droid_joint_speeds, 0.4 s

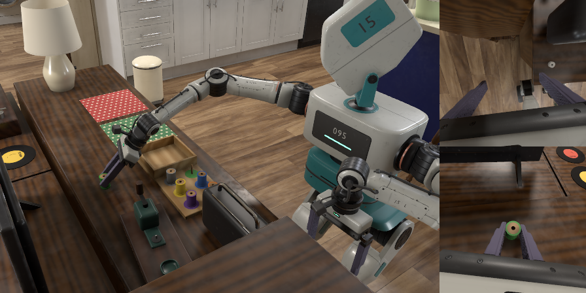R joints 100 52 -118 63 79 -41 42, 701 -516 781, 61 -22 -76, -35 -94 0, 32. L joints 102 51 -84 114 103 -101 64, 400 215 872, 0 0 -100, 0 -100 0, 128. Torso joints 199. Base. Camera 1070 584 1659, -52 -65 -55, -79 61 3

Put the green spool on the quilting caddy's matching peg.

[0.22, 0.04, 0.15, 0.00, 0.13, -0.31, -0.27, 0.79, 0.00, 0.00, 0.00, 0.00, 0.00, 0.00, 0.00, 0.00, 0.000, 0.000, 0.000, 0.000]
